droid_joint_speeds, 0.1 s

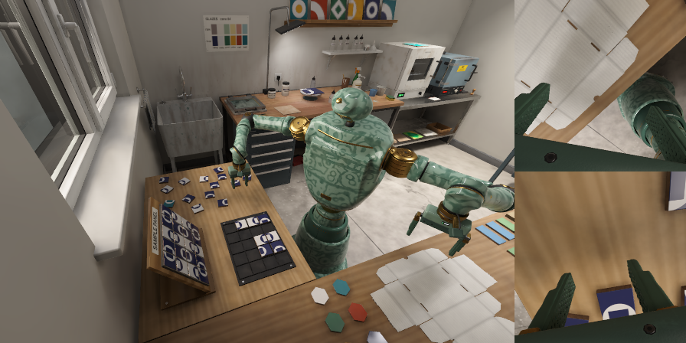R joints 62 83 -64 120 112 -99 8, 382 -399 44, 0 1 -100, 86 -52 0, 61. L joints 95 89 -62 121 159 -143 90, 346 425 230, 0 0 -100, 0 -100 0, 110. Torso joints 293. Base. Camera 1080 282 847, -63 -51 -59, -64 77 2

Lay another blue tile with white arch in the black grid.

[-0.24, 0.43, -0.11, -0.18, -0.15, 0.60, -0.78, 0.45, 0.00, -0.01, 0.00, -0.01, -0.01, 0.00, 0.00, 0.00, 0.000, 0.000, 0.000, 0.00]
